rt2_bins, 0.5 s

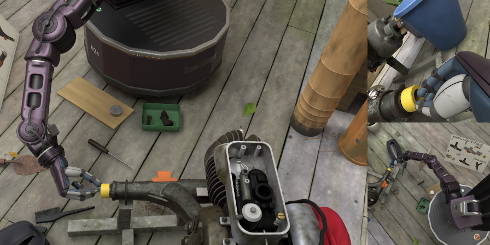R 484 -543 212, 66 70 -27, 66 -71 -25, 0, tips 12 27 104, 19 41 103, 5 38 103, -8 34 54, -18 33 49. Base. Camera 924 -753 1041, -44 47 -76, 63 77 11

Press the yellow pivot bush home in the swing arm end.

0 130 128 128 129 130 127 255 130 141 119 127 122 124 127 122 124 128 128 126 128 128 126 128 128 128
